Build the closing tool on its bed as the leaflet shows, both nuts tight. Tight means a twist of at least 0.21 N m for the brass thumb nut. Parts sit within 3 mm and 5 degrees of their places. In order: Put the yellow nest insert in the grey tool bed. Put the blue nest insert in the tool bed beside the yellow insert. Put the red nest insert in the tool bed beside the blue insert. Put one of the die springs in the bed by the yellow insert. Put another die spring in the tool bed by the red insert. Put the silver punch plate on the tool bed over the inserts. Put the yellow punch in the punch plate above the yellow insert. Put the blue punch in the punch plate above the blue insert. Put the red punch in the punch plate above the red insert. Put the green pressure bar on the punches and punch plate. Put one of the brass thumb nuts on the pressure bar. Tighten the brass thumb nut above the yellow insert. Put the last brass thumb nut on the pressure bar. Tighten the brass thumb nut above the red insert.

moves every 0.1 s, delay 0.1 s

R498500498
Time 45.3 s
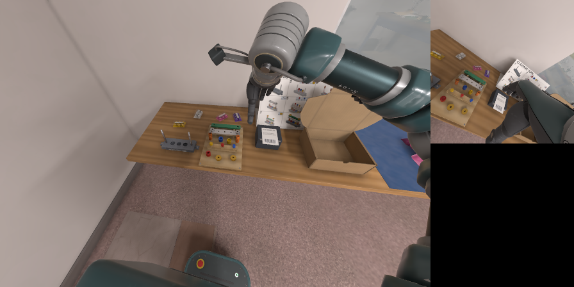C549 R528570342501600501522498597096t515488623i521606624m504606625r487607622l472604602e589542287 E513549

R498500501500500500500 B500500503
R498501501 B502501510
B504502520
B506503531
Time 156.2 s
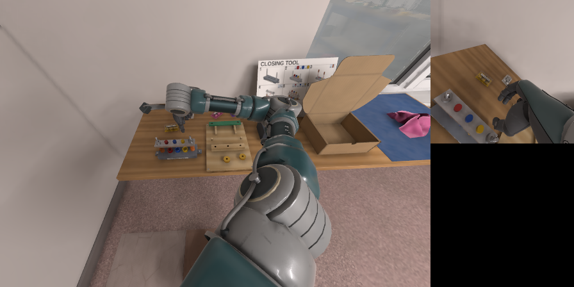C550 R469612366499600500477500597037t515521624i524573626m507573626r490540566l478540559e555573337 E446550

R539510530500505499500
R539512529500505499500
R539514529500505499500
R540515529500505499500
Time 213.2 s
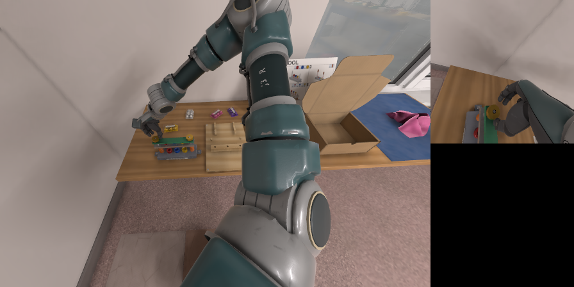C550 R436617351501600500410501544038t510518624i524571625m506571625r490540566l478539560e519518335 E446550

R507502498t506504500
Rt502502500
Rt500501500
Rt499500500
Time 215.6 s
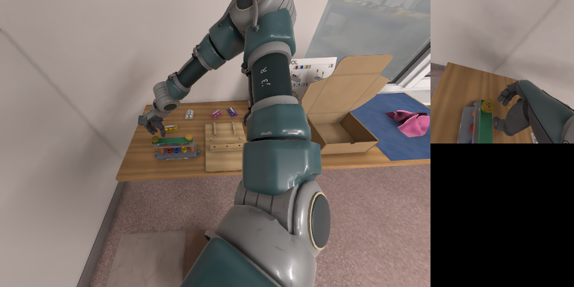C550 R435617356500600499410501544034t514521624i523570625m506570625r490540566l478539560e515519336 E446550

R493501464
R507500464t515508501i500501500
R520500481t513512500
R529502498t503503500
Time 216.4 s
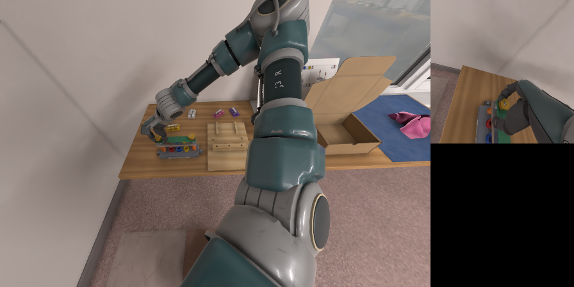C550 R444616351499600499410500543044t516522624i527581626m508582627r490540566l478539560e529520336 E446550

R480504519i497488499m499492498
R467501502i499496500m499500500e484500501
R467501483i500499500m500503501e495507504
R476502471i500501500m500503501e507508504
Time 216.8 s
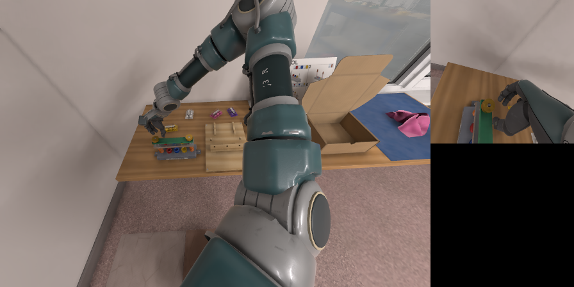C550 R435617356500600499410501544034t515521624i523570625m506569625r490540566l478539560e515520336 E446550

R493501464t505503500
R507500465t515508501
R520501481t512512500
R530503499t502503500
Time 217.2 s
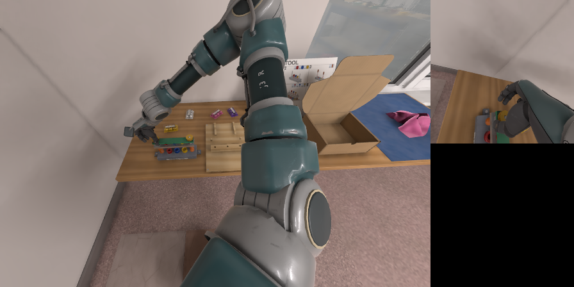C550 R435617343501600500410500544035t515521624i523571625m506571625r490540566l478539560e521522337 E446550

R528503516t499500500
R520504529
R507505538m497487497
R495505536t499499500m497481496
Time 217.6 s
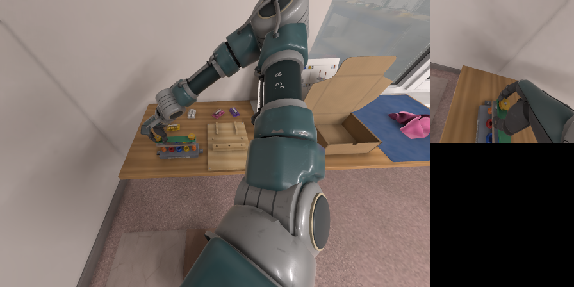C550 R444617350499600499410500543044t516522624i527581626m507582627r490540566l478539560e531521337 E446550

R480503520i497488499m499492498
R467501502i499497500m499500500
R467502483m500503501
R476503471i500501500
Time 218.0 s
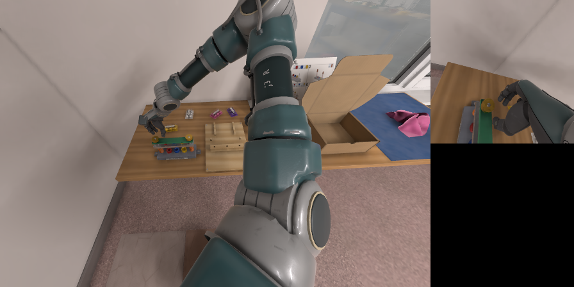C550 R435617356500600499410501544034t515521624i523571625m506569624r490540566l478539560e515519336 E446550

R493502464
R507500465t515508501
R518500484t513512500
R524502504t503503500
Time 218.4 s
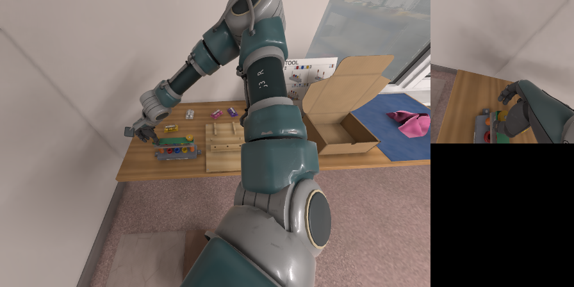C550 R435617344501600500410501544036t515521624i523572625m506571625r490540566l478539560e521521337 E446550

R517502516t499500500
R506503521t497499500
R498504516t498499500m499492498
R492503506m499492498
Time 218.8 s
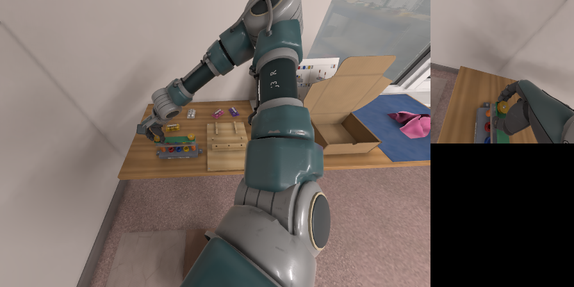C550 R441617349500600500410500544037t516522624i524572625m507577626r490540566l478539560e526521337 E446550

R492503500i500498500
Rm500499500
Rm500502501
hold
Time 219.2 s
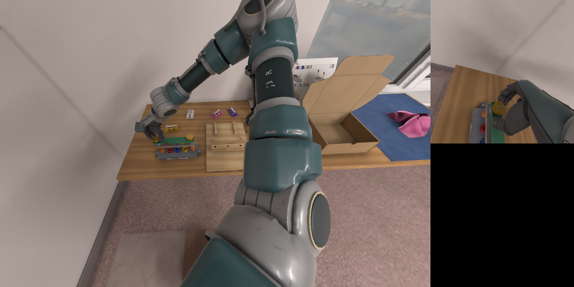C550 R439617350500600500410501544034t515522624i524572625m506570625r490540566l478539560e523520336 E446550

hold
hold
R498502499
R498502498
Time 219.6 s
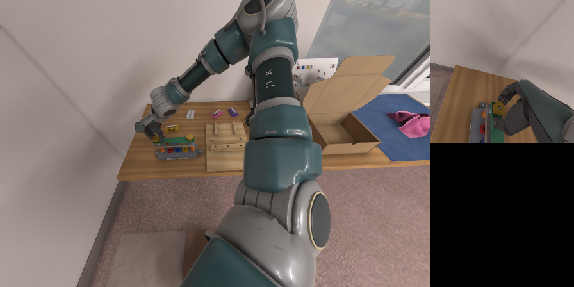C550 R439617350500600500410501545035t515522624i524572625m506572625r490540566l478539560e523520337 E446550

hold
hold
hold
R498502500t500505500i500495500m500495500
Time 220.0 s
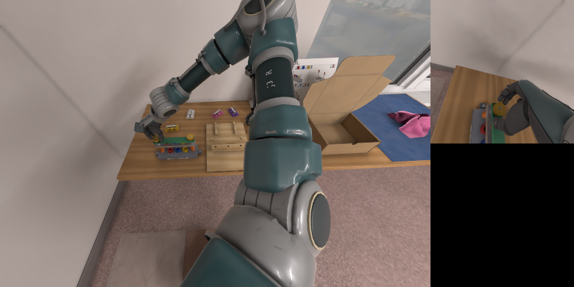C550 R439617350500600500410501545035t515522624i524572625m506572625r490540566l478539560e523520336 E446550

R498503501
Rt500505500i500494500m500495500
R499503500t500504500i500494500m500495500
R499502500t499500500i500499500m500495500
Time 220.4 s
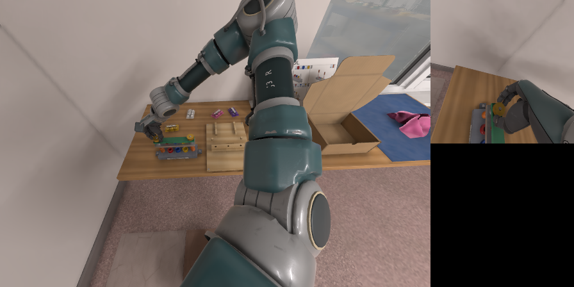C550 R439617350500600500410500544026t515526625i524567626m506567626r490540566l478539560e523520337 E446550

Rt500507498i499496498m500497498r500500499
Rt502521494i498489497m500491496r500500497l501500498
R499503499500503499500t502526491i498487496m500489495
R499502499500516499500t502524492r500500497l501501497
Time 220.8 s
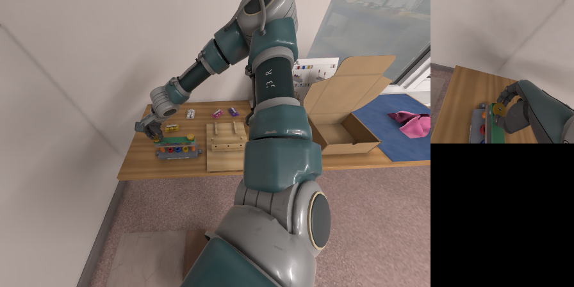C550 R439617351500600500411501545022t516528624i524566626m506565625r490540565l479539559e523521337 E446550

R499502499500531500500t502524491i498485495m499488495r500500497
R499502499500539500500m499487495r500500497l501500497
R499501499500539499500t505526491i497484495m499486494r500500497l500500498
R499501500500525499500t506527490i497483495m500485494r500500497l500500498
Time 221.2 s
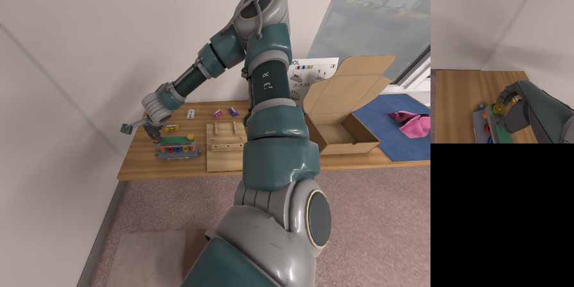C550 R439617350500600499438501579020t513530624i525565625m506566625r490540561l479540555e516522337 E446550

Rt507530488i496482494m500483493l500500498
R500501500500502500500t509532486i497482493m500482492r500501497l500501498
Rl500501498
Ri496481493
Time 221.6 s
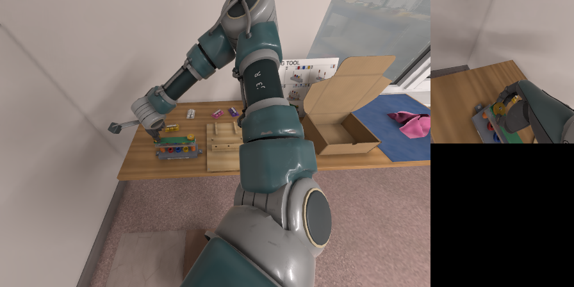C550 R439617350500600499451500587020t512530624i525565625m506566625r490541558l479540553e515522337 E446550

R499501500500503499500r499501499l500501499
R499501500500516499500
R499501500500531499500
R499501500500540499500t509532486r500501499l500501499e486504500
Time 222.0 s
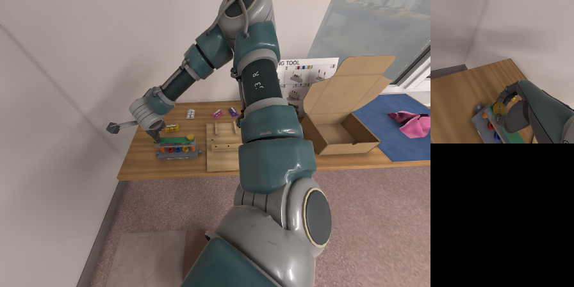C550 R439617350500600499459501591020t513530624i525565626m506566625r490542557l478541552e512522337 E446550

R500501500499539499500
R500501500499525499500e502506503
R500501499500510499500
Rt513532486r500501500
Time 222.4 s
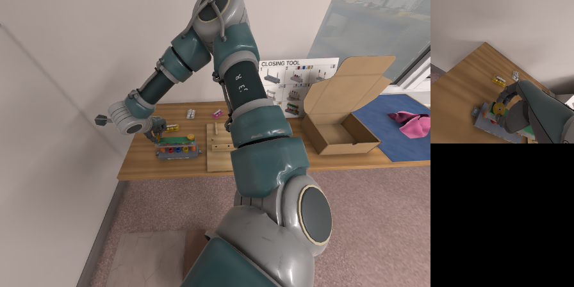C550 R439617350500600499506501600020t511530623i525565626m507566625r490542556l478542551e501523335 E446550

hold
R500501500499504499500
R500502500499518500500
R500502499500530500500
